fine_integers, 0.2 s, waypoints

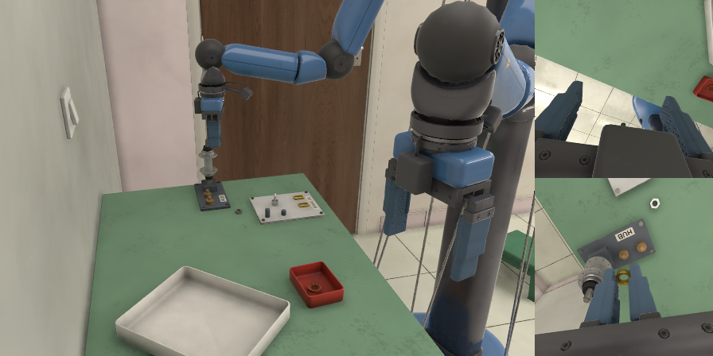R 513 -352 174, 0 0 -100, 49 87 0, 16. L 596 456 327, 0 0 -100, 0 -100 0, 94. Base. Camera 988 793 631, -44 -80 -42, -88 48 0
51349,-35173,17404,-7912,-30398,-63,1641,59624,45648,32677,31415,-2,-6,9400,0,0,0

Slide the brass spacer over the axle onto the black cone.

51208,-39695,18455,-4277,-31107,-17,33,59603,45636,32694,31421,-1,0,9400,-15,-4,-2
